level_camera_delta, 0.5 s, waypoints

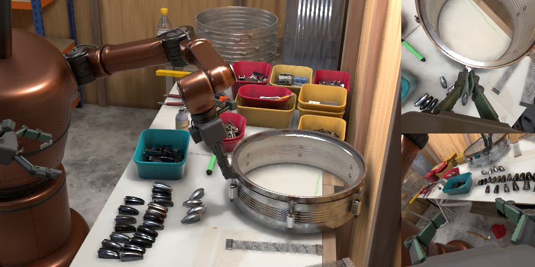R -391 793 1349, 77 48 42, 35 23 -91, 138. L 72 817 1318, 32 94 10, 31 -1 -95, 4. Camera 941, 0 47 88, 100 0 0

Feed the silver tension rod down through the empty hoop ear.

R500500500 L502502510501575500496
